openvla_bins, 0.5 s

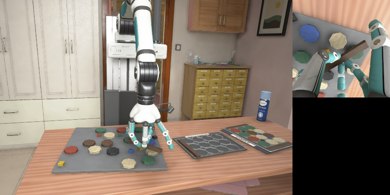R -8 162 767, -4 97 25, -54 19 -82, 16, tips 0 -16 146, 94 -31 143, 9 13 147, -9 13 146, -98 -32 141. Base. Camera 412, 4 -97 -26

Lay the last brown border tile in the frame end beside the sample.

214 122 161 126 163 137 2 128 128 128 128 128 128 128 128 128 128 128 128 129 128 129 128 128 128
